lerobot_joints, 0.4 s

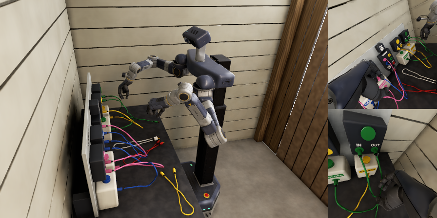R joints 54 89 -82 103 67 -86 95, 510 -217 213, -2 34 -94, 73 -63 -25, 22, tips 15 28 124, 24 65 125, 6 65 125, -10 40 66, -21 39 60. L joints 79 76 -36 100 101 -98 -4, 406 341 386, 12 -25 -96, -88 43 -22, 12, tips 15 -28 124, 16 -66 125, 6 -44 75, -10 -40 66, -21 -39 59. Torso joints 600. Base. Camera 621 1329 1014, -22 -83 -51, -97 25 2
{"right_j1.pos": 54.2, "right_j2.pos": 88.7, "right_j3.pos": -82.1, "right_j4.pos": 103.4, "right_j5.pos": 67.5, "right_j6.pos": -85.9, "right_j7.pos": 95.4, "right_grip.pos": 23, "right_thumb_x.pos": 15.3, "right_thumb_y.pos": 28.3, "right_thumb_z.pos": 124.1, "right_index_x.pos": 23.8, "right_index_y.pos": 65.5, "right_index_z.pos": 125.5, "right_middle_x.pos": 6.2, "right_middle_y.pos": 65.1, "right_middle_z.pos": 125.0, "right_ring_x.pos": -9.9, "right_ring_y.pos": 40.4, "right_ring_z.pos": 66.2, "right_little_x.pos": -21.5, "right_little_y.pos": 39.3, "right_little_z.pos": 59.7, "left_j1.pos": 79.5, "left_j2.pos": 75.8, "left_j3.pos": -35.6, "left_j4.pos": 99.6, "left_j5.pos": 101.5, "left_j6.pos": -97.7, "left_j7.pos": -3.9, "left_grip.pos": 13, "left_thumb_x.pos": 14.5, "left_thumb_y.pos": -27.6, "left_thumb_z.pos": 124.2, "left_index_x.pos": 15.5, "left_index_y.pos": -66.1, "left_index_z.pos": 125.3, "left_middle_x.pos": 6.4, "left_middle_y.pos": -43.9, "left_middle_z.pos": 74.8, "left_ring_x.pos": -9.9, "left_ring_y.pos": -39.9, "left_ring_z.pos": 66.1, "left_little_x.pos": -21.3, "left_little_y.pos": -39.3, "left_little_z.pos": 59.4, "t1.pos": 600.1, "forward.pos": 0.0, "left.pos": 0.0, "turn_left.pos": 0.0}

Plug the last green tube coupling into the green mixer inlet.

{"right_j1.pos": 59.8, "right_j2.pos": 85.9, "right_j3.pos": -85.5, "right_j4.pos": 109.4, "right_j5.pos": 65.8, "right_j6.pos": -76.3, "right_j7.pos": 80.3, "right_grip.pos": 23, "right_thumb_x.pos": 15.4, "right_thumb_y.pos": 29.0, "right_thumb_z.pos": 124.2, "right_index_x.pos": 23.8, "right_index_y.pos": 65.1, "right_index_z.pos": 125.5, "right_middle_x.pos": 6.2, "right_middle_y.pos": 64.6, "right_middle_z.pos": 125.1, "right_ring_x.pos": -9.9, "right_ring_y.pos": 40.7, "right_ring_z.pos": 66.0, "right_little_x.pos": -21.3, "right_little_y.pos": 39.4, "right_little_z.pos": 59.8, "left_j1.pos": 79.3, "left_j2.pos": 76.3, "left_j3.pos": -35.4, "left_j4.pos": 99.3, "left_j5.pos": 101.7, "left_j6.pos": -97.8, "left_j7.pos": -3.7, "left_grip.pos": 13, "left_thumb_x.pos": 14.7, "left_thumb_y.pos": -28.0, "left_thumb_z.pos": 124.2, "left_index_x.pos": 15.4, "left_index_y.pos": -66.1, "left_index_z.pos": 125.3, "left_middle_x.pos": 6.3, "left_middle_y.pos": -43.9, "left_middle_z.pos": 74.7, "left_ring_x.pos": -10.0, "left_ring_y.pos": -39.9, "left_ring_z.pos": 65.5, "left_little_x.pos": -20.7, "left_little_y.pos": -39.3, "left_little_z.pos": 58.6, "t1.pos": 597.5, "forward.pos": 0.2, "left.pos": 0.1, "turn_left.pos": 0.0}
